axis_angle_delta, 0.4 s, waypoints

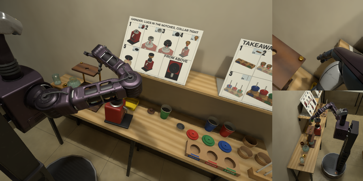R 470 -86 380, 3 21 -98, 98 18 7, 81, tips 12 -10 103, 20 88 105, 6 90 106, -9 34 55, -18 33 50. Base. Camera -145 -591 867, 71 30 -64, 46 -88 10

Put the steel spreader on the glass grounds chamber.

position: 0.0 -0.1 0.0; thumb: 0.0 0.0 0.0; index: 0.0 0.1 -0.1; middle: 0.0 -0.1 0.0; ring: 0.0 0.0 0.0; little: 0.0 0.0 0.0
base: 0.3 -0.8 -0.5
